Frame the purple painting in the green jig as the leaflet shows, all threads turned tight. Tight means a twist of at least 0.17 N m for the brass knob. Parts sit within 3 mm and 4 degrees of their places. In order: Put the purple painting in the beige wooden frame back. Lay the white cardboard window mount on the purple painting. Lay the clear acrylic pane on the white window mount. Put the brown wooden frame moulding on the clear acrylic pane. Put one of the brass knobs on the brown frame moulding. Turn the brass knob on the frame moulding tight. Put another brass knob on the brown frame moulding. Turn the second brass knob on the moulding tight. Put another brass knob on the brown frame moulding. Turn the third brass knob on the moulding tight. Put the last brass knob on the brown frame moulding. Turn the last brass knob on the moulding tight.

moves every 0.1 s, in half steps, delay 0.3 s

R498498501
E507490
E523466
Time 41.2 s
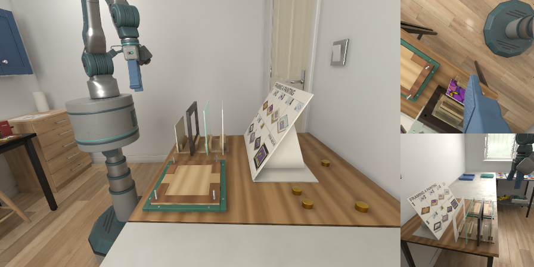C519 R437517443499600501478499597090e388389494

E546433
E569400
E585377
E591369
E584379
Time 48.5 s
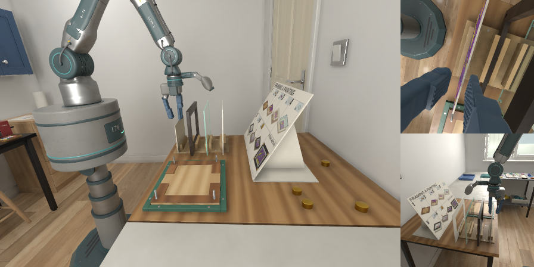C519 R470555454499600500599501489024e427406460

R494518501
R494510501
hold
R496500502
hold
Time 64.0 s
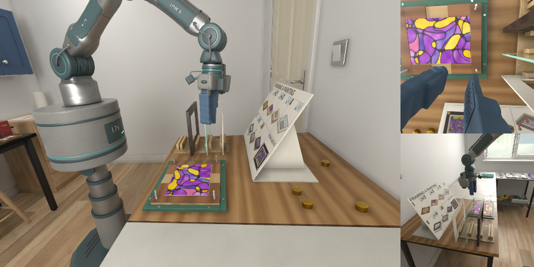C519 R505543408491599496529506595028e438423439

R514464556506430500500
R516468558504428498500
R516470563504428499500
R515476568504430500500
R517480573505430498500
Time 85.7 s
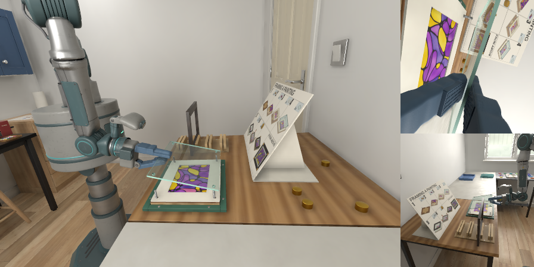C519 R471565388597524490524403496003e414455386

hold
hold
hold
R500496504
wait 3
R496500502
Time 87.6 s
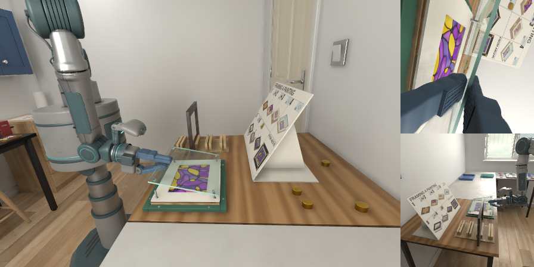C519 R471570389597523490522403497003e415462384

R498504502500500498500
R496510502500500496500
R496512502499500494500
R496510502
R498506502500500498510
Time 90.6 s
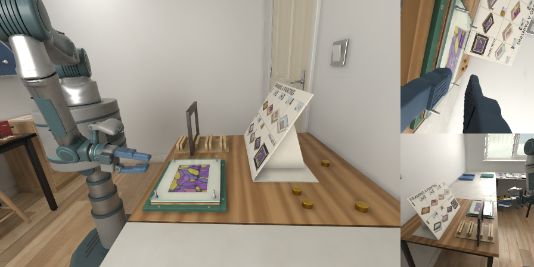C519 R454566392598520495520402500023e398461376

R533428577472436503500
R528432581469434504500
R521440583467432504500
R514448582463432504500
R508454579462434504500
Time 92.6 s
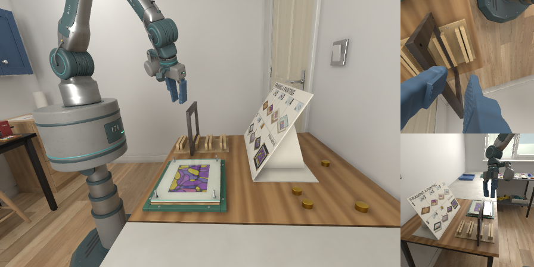C519 R473530452498594534417479552029e414398451

R534504536470454489500
R524504526479468492500
R513502516487480495500
R505500507493490497500
R500498502
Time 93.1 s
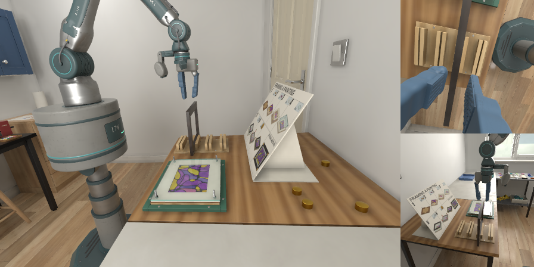C519 R482531461499600503401498515029e416398464

hold
hold
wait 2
R498500496
hold
R496498498
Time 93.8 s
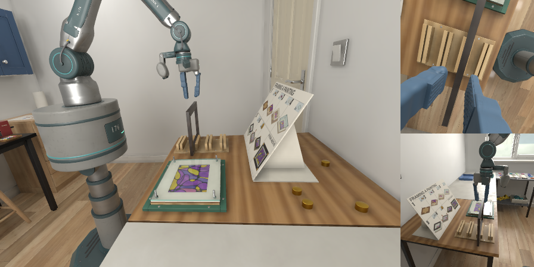C519 R483531462500600500401500511029e416398465

hold
hold
R500518500
R502538498
R502552498
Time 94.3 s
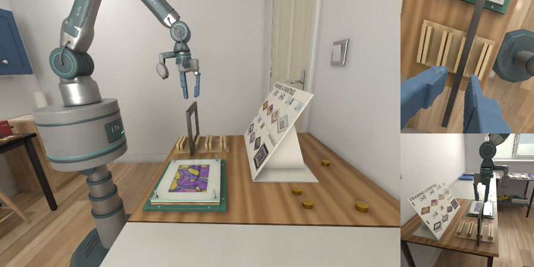C519 R483531461500600500401500511029e416398465

R502554498
R500548498
R502538498
R502524500
R502512500
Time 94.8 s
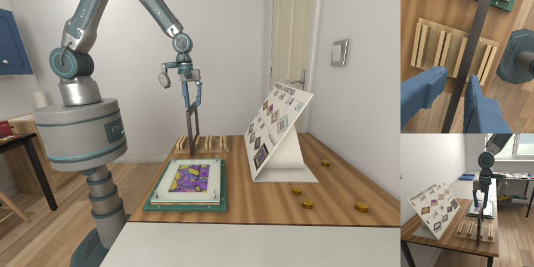C519 R483544461500600500401500511029e425404464

R502502500
hold
hold
R498498500500500500471
hold
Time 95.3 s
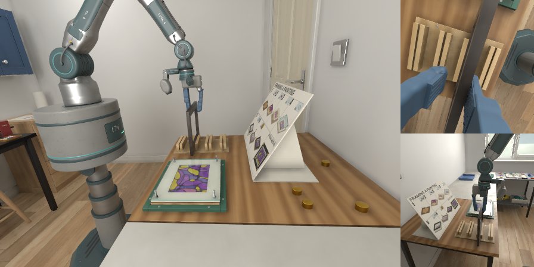C519 R484547461500600500401500511029e427406464

hold
hold
hold
hold
R498488500
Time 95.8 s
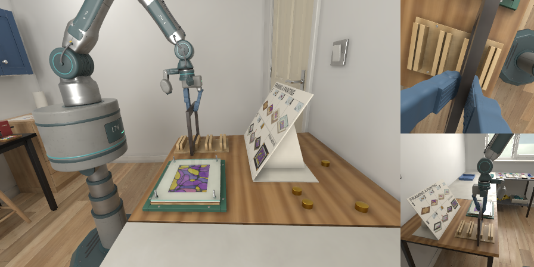C519 R484548461500600500401500511011e428406464

R498478500
R498460498500502500500
R495446492502506502500
R486436481509516505500
R476438469515530508500
R467448459526542510500
R463462453533550511500
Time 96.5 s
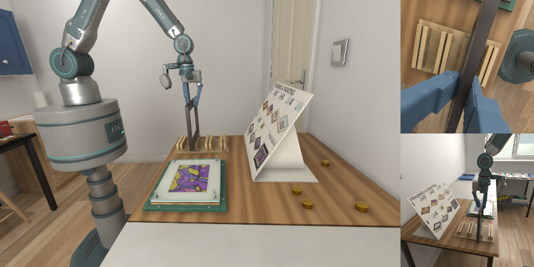C519 R484539460499600501401499513011e421401463

R465472456541556510500
R471482462544558511500
R479490468545556511500
R487496472546556508500
R495500474547556505500
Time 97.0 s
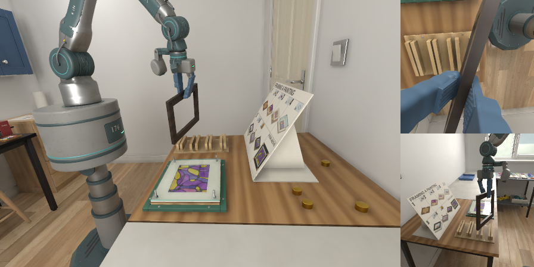C519 R476528450497595531416481550011e415399449

R501506473547558502500
R508510467548558501500
R511512463548558500500
R514514458545558501500
R516518455544558500500
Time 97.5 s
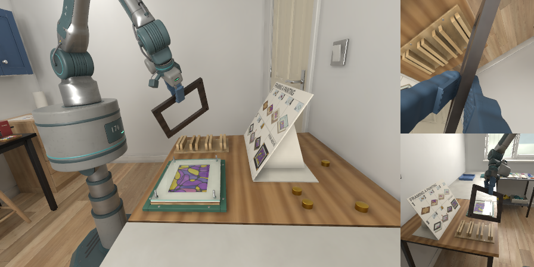C519 R475529442518574565451449571011e416407430

R515522449544558497500
R514528442544560497500
R510532434542562497500
R507536430540562498500
R500542427539562498500
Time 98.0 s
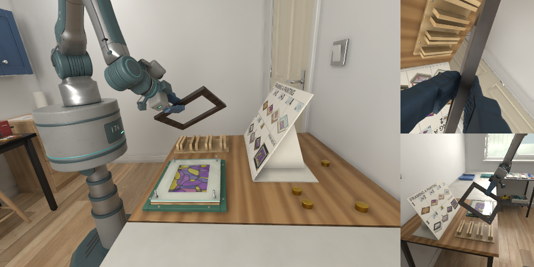C519 R480534429556544570487421560011e416421410

R493548422540564497500
R485552418536566495500
R476554417533566496500
R466558421529564499500
R460562429523558498500
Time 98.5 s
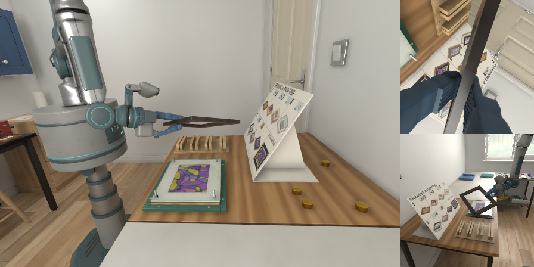C519 R481546409589522539511404527011e414440393

R464556446516546498500
R470548464510532501500
R484532484506518500500
R494518496
hold
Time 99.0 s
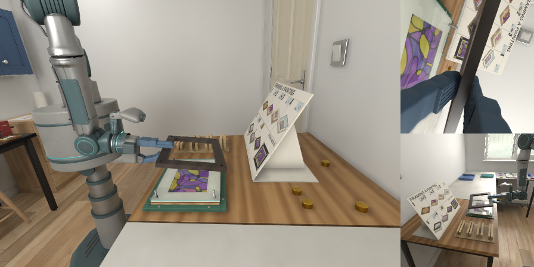C519 R472561390598517494517401499011e413457384

hold
R498496504
hold
hold
hold
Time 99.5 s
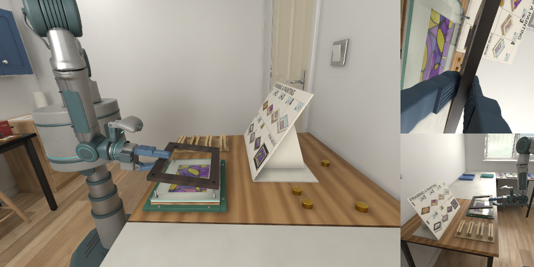C519 R471565388598517490517401497011e414460384

R498496504
R501496506
hold
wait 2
R498502500
R498506500498502498500
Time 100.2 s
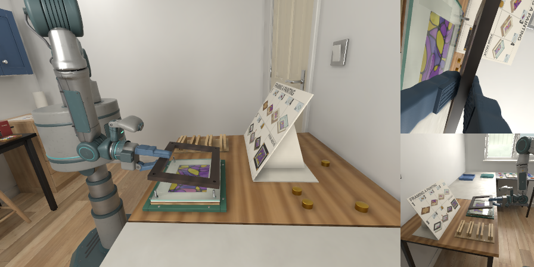C519 R471565389598517490517401497011e414460384

R498512500
R498512502500502498500
R498512500
R498512502
R498510502
R498506502
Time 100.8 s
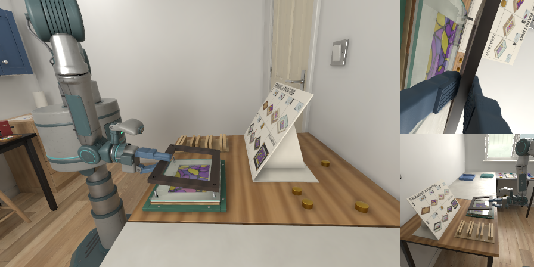C519 R471568389598516489516401497011e415465383

R498502502
hold
hold
hold
R498500500
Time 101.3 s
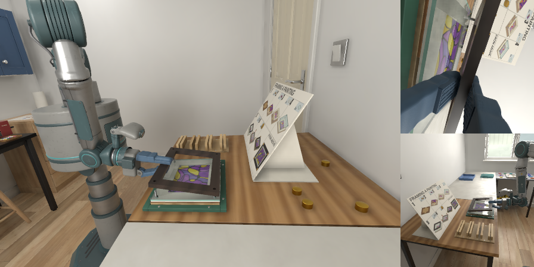C519 R471571389598516488516401497011e415467383

R498506500500500498500
R496508502
R496508502500500498510
R498502502498500498506
hold
hold
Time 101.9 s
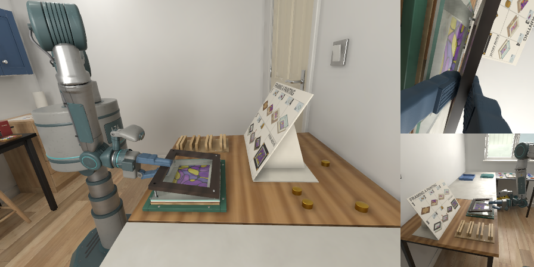C519 R471573388598516488515401497011e415469383

hold
R494498503
R490496503
R484494504
R480492504500500500505
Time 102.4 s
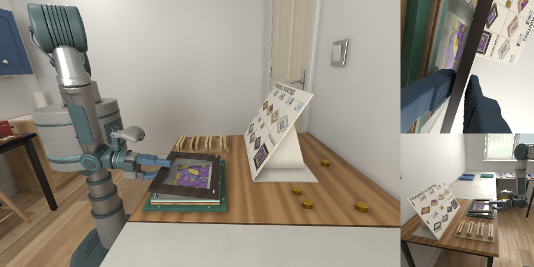C519 R470573389598515488515401498018e415470382

R476494503
R476496503500500500508
R476500505
R472504505
R458492505
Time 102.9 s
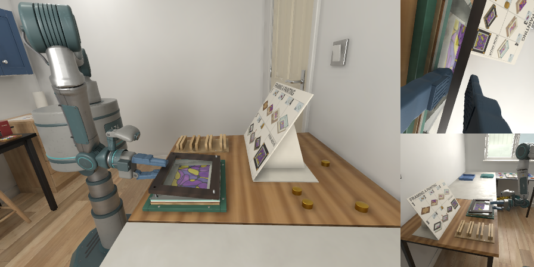C519 R466572389598515488515401497024e411470380

R448476506
R448468506
R458470505
R476482505
R490492503
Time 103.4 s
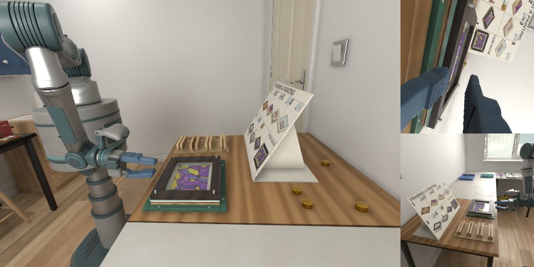C519 R455569390598515488515401497026e401468376

hold
hold
hold
R503486508498494498500
R510474515493484495500
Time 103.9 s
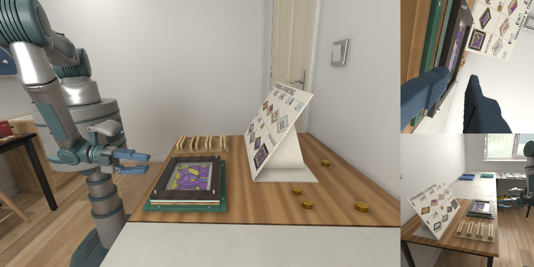C519 R452567390598515488515401497026e397466375

R519456524487470493500
R526442534481458491500
R532434544474446490500
R535432549468438492500
R538436549465434492500
R540442549465434492500
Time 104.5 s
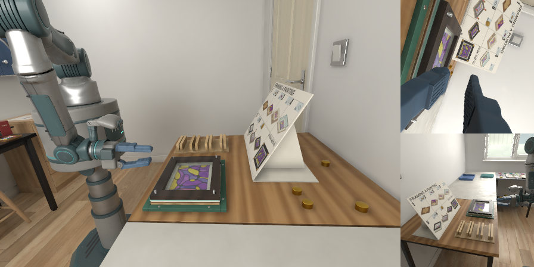C519 R457557396599510510509401510026e398456377

R541448548466436494500
R541452545465436493500
R542454544462436494500
R538456544462438496500
R532458539466446498500
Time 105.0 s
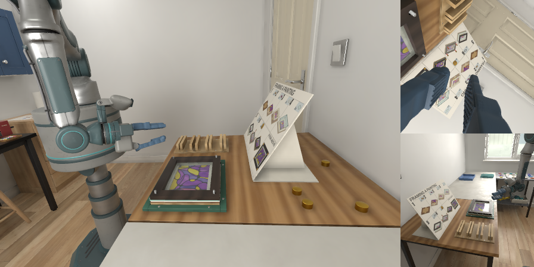C519 R468543408579515560487409540026e408439389

R525466532471454498500
R517474521480466497500
R510484514485478500500
R502490508
R499494504
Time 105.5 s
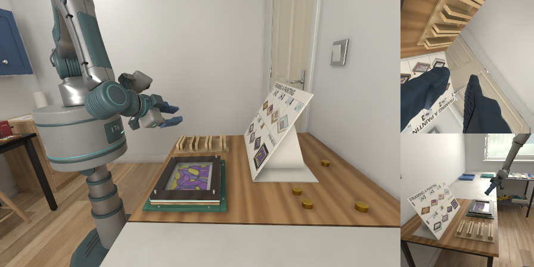C519 R477534417543535583461424552026e417430402

hold
hold
B501500500
B508497500
B521493500
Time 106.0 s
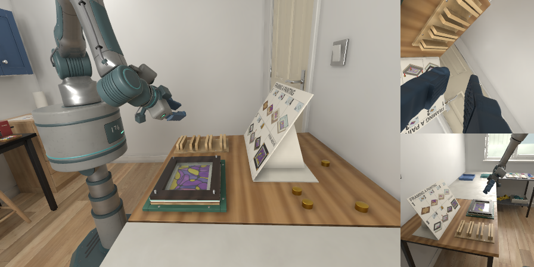C519 R478532418538539584458426553026e418428404

B535488500
B547484500
B554482500
B556482500
B553482500
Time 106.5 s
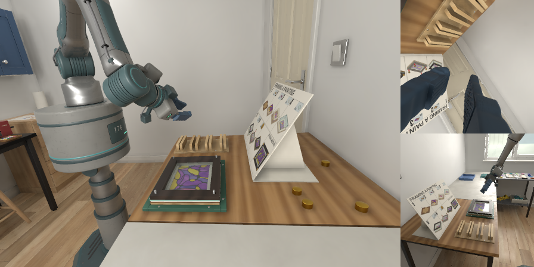C519 R488532413538539584458426553026e431429398

B545484500
B534489500
B519494500
hold
R495496505500500498500
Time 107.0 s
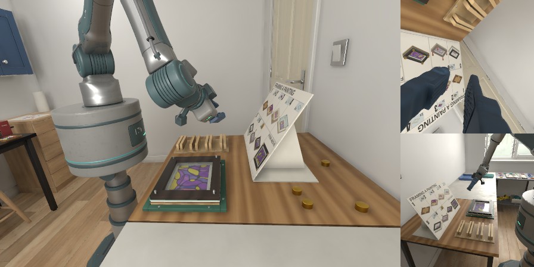C519 R513532402538539584458426553026e454428387

hold
hold
hold
hold
hold
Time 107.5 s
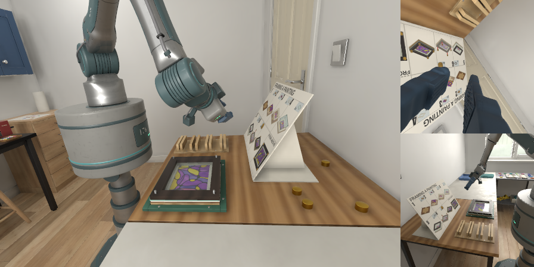C519 R515532401538538584458426553026e456428386

R498498502
R498506502e502512498
R498520502e502526498
R498534502e502540498
R498546502e504550497
R498552502e505556495
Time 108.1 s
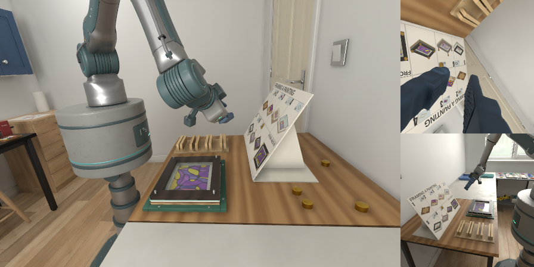C519 R516534401538538584458426553026e456431386

R498546502e504552497
R498542502e502548498
R498538502e502546500
R498540502e502546500
R498540502e502546500
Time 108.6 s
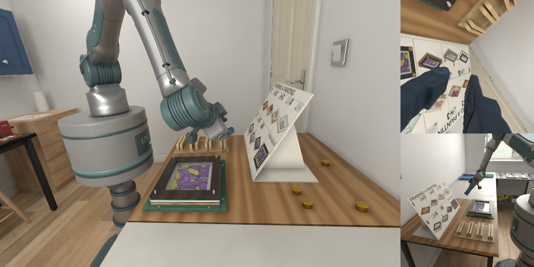C519 R516546401538538584458426553026e456443386

R498540502e502546500
R498538502e502546500
R498532502e498540502
R498518502e498528502
hold
